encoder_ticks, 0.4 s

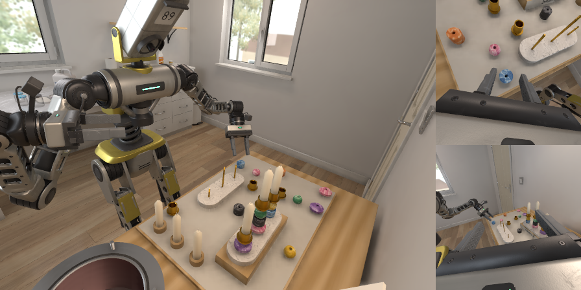R joints 8 34 43 130 -62 87 -34, 326 -250 1162, 43 90 -7, 90 -42 13, 110. L joints -20 49 14 136 -119 70 -10, 362 258 898, 52 -38 -77, -59 -80 0, 49. Torso joints 410. Base. Camera 777 -475 1372, -53 71 -47, 78 62 7
2137,2430,2534,3523,1338,3036,1664,110,1819,2601,2202,3593,689,2840,1940,49,410,0,0,2048

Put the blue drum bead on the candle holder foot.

2138,2430,2534,3522,1338,3036,1664,110,1819,2592,2181,3577,673,2824,1929,49,410,0,0,2048
